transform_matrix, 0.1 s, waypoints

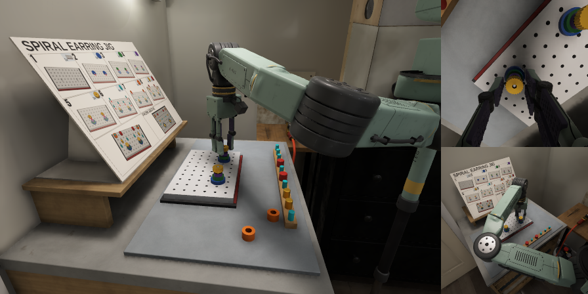R 688 -64 80, 0 0 -100, 71 71 0, 34. Base. Camera 601 588 345, 14 -91 -38, -99 -14 -1
matrix: -0.707 0.707 0.000 0.688 0.707 0.707 -0.003 -0.064 -0.002 -0.002 -1.000 0.080; gripper: 0.034
base: 0.000 0.000 0.000

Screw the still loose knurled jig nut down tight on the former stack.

matrix: -0.709 0.705 0.000 0.688 0.705 0.709 -0.003 -0.064 -0.002 -0.002 -1.000 0.077
